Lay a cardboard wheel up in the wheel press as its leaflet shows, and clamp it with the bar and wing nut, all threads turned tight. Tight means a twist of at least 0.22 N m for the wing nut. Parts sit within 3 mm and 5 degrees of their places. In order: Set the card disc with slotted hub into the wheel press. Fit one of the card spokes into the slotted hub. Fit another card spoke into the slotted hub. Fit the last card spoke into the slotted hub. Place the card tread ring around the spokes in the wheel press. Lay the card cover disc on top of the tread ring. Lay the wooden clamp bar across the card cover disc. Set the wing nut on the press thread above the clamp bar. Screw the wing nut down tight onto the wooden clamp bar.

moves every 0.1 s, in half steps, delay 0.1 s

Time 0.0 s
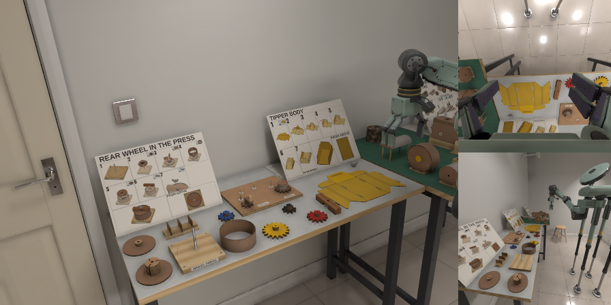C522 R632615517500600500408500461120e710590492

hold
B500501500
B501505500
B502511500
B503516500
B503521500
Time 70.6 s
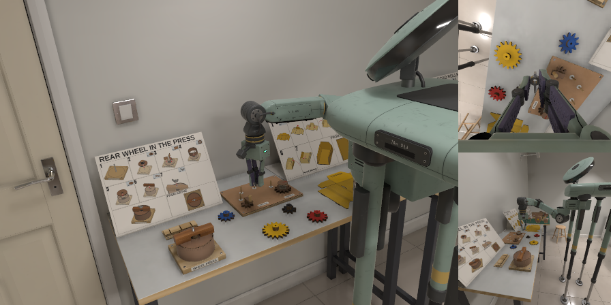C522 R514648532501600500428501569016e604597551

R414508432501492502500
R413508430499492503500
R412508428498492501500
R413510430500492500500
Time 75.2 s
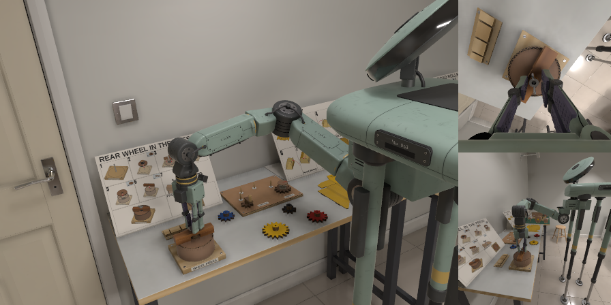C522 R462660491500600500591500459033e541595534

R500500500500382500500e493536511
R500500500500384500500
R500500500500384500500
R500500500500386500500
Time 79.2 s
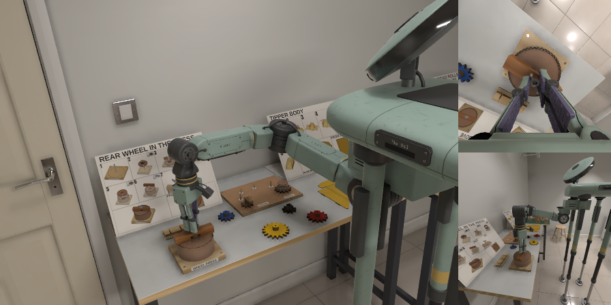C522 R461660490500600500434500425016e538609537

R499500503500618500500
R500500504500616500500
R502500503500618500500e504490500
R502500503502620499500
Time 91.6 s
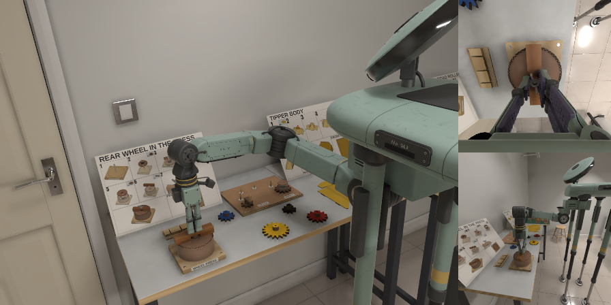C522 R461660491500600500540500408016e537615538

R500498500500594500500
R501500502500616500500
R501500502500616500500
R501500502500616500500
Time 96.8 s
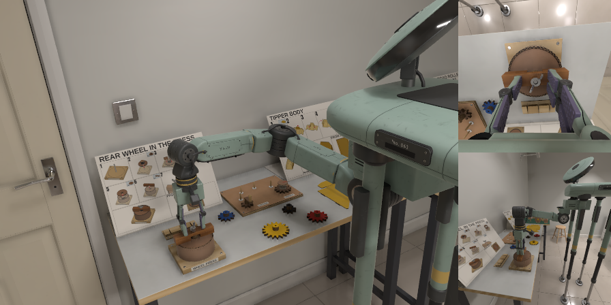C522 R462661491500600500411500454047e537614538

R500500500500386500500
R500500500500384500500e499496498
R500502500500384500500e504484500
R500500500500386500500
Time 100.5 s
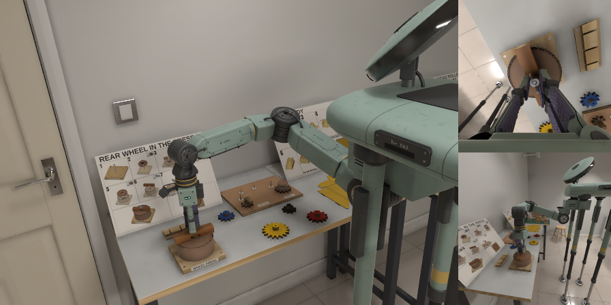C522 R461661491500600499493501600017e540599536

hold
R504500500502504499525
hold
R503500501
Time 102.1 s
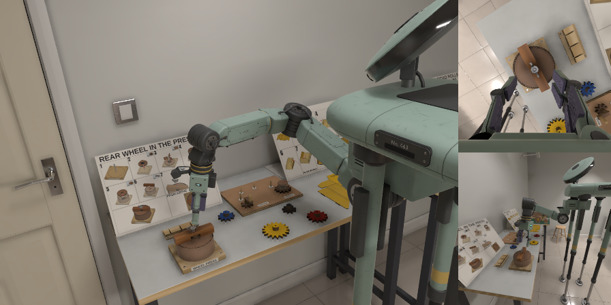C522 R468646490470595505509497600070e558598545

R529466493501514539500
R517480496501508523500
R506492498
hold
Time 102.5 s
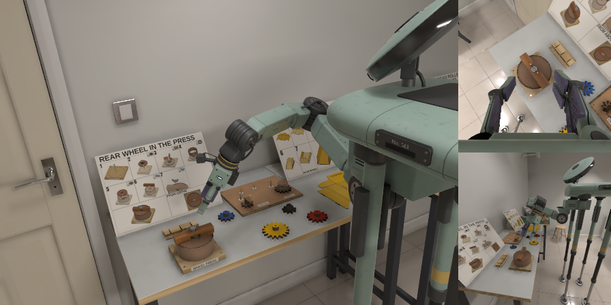C522 R474639489449585510518500598070e567596548

hold
hold
hold
hold
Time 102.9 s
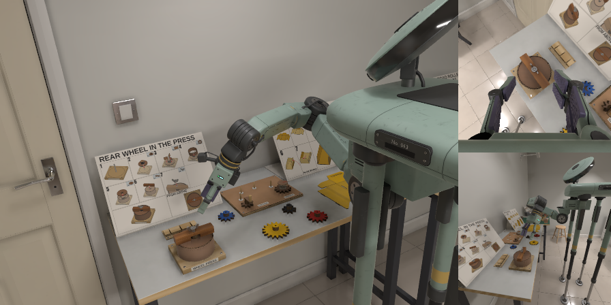C522 R474639489448585510518500598070e567596548

hold
hold
hold
hold
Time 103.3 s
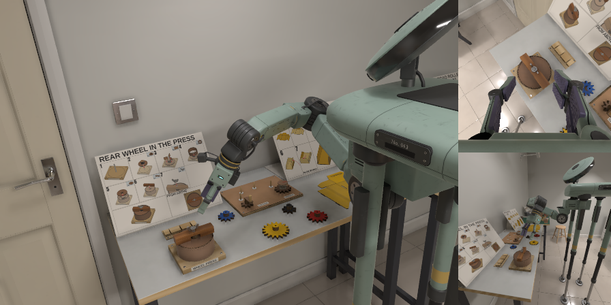C522 R474639489448585510518500598070e567596548

done
